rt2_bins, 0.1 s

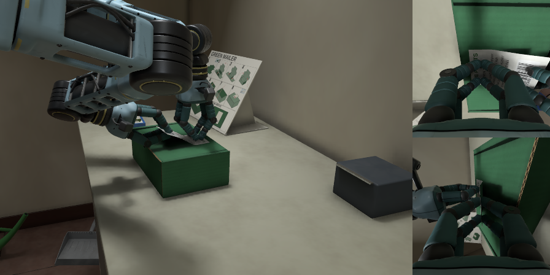R 467 4 117, 90 -18 -41, -40 8 -91, 0, tips 19 -7 130, 19 5 131, -19 6 130, -19 -5 131. L 547 -12 101, 0 0 -100, -98 20 0, 0, tips 19 6 130, 19 -7 130, -19 -8 130, -19 5 130. Base. Camera 55 -721 391, 56 76 -33, 80 -59 1

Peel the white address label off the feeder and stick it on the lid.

0 128 128 128 128 128 128 255 128 128 128 128 128 128 128 128 128 128 128 128 127 128 128 128 128 128 255 128 128 128 128 128 128 128 128 128 128 128 128 128 128 128
